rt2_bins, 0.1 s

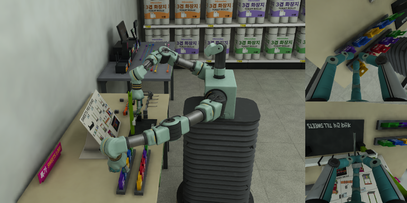R 516 83 188, 1 20 -98, 46 87 19, 7, tips 0 -8 145, 5 1 145, -18 11 146. L 497 558 132, 3 -49 -87, 5 -87 49, 15, tips 0 16 146, 13 -7 146, -13 -8 146. Base. Camera 128 1670 1052, 16 -89 -44, -99 -16 -3

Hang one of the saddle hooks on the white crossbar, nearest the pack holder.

0 128 128 127 128 128 128 238 128 128 128 128 128 128 128 128 128 128 128 128 128 128 128 228 128 128 128 128 128 128 128 128 128 128 128 128
